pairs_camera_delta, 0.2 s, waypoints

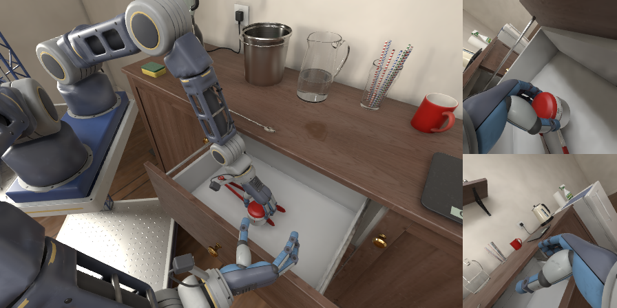R 68 140 425, 35 -66 66, 94 23 -27, 75, tips 13 -4 105, 18 83 105, 3 83 105, -10 84 102. L 77 167 709, 3 72 70, -83 -37 42, 54, tips 14 -7 105, 18 -73 105, 3 -74 105, -11 -68 102. Camera 719, -3 -71 -70

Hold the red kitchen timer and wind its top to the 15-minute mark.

R: position x=+0 y=+0 z=+0 grip=-1 thumb thumb_x=+0 thumb_y=+0 thumb_z=+0 index index_x=+0 index_y=-1 index_z=+0 middle middle_x=+0 middle_y=+0 middle_z=+0 ring ring_x=+0 ring_y=+0 ring_z=+0 | L: position x=+0 y=-37 z=-34 rotation rx=-0.1 ry=-3.3 rz=-3.1 grip=-14 thumb thumb_x=+2 thumb_y=-43 thumb_z=-14 index index_x=-1 index_y=+26 index_z=-5 middle middle_x=+1 middle_y=+16 middle_z=-3 ring ring_x=+0 ring_y=+5 ring_z=-1
